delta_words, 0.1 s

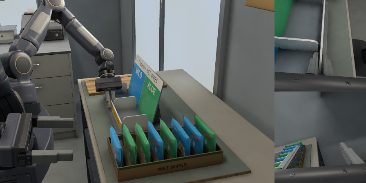R -146 327 548, 98 12 18, 16 16 -97, 92. L -116 559 1201, 16 76 -63, -97 0 -25, 9. Base. Camera 611, -1 38 92, 100 2 0

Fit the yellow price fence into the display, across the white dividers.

R right 25 down 25 away 35 ccw 12 tipleft 5 close 40 L left 1 up 7 away 3 tipaway 0 open 7 B500500500
